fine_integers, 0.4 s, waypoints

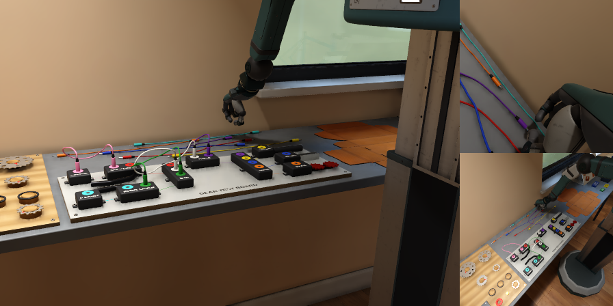R 124 -653 60, -8 -10 -99, 20 -98 8, 7, tips 17 31 107, 18 63 108, 6 44 74. Base. Camera 660 678 426, -35 -89 -31, -93 36 2
12408,-65337,5996,30309,2961,-1353,742,1727,3099,10651,1759,6330,10829,609,4352,7408,0,0,0

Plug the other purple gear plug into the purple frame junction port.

12821,-69261,3940,30562,2362,-818,760,1733,3079,10654,1714,6332,10817,571,4373,7355,3,0,-1
